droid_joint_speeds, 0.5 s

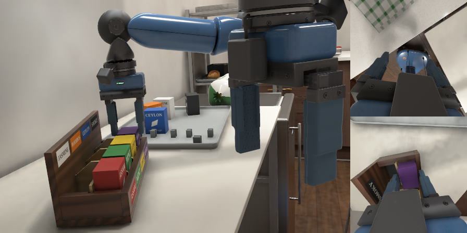R joints 13 26 74 0 -100 103, 577 -330 89, -1 0 -100, -90 44 1, 50. L joints -7 24 91 0 -115 7, 562 156 165, 0 0 -100, 0 -100 0, 94. Torso joints 841. Base. Camera 787 418 287, -39 -89 -23, -91 42 -8

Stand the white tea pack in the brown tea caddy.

[0.32, -0.12, 0.32, -0.05, -0.22, -0.18, 0.32, 0.00, 0.00, 0.00, 0.00, 0.00, 0.00, 0.00, 0.000, 0.000, 0.000, 0.000]
